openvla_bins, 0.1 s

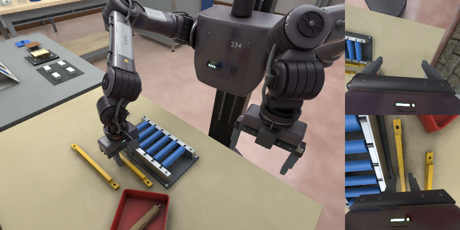R -158 144 657, 0 75 66, -68 48 -55, 32. L 202 96 475, -1 75 67, 81 39 -43, 110. Base. Camera 570, 1 -75 -66

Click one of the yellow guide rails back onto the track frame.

128 128 128 128 128 128 0 128 128 128 128 128 128 255 128 128 128
